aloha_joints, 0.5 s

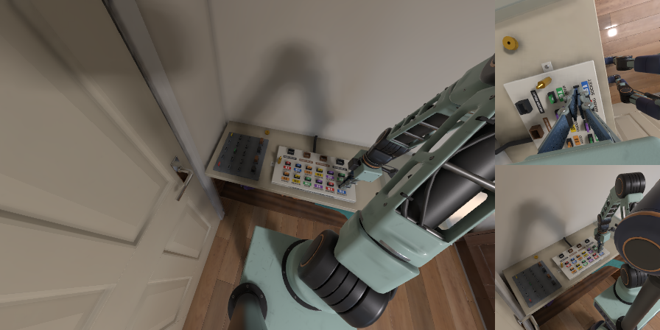R joints 25 34 2 121 -3 26 -113, 408 -161 54, 0 0 -100, -100 -3 0, 3. Torso joints 440. Base. Camera -13 155 702, 52 15 -84, 28 -96 0
[0.434, 0.590, 0.037, 2.105, -0.045, 0.446, -1.965, 0.02, 0.440, 0.000, 0.000, 0.000]

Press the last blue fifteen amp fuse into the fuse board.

[0.438, 0.590, 0.040, 2.106, -0.045, 0.446, -1.966, 0.13, 0.440, 0.000, 0.000, 0.000]
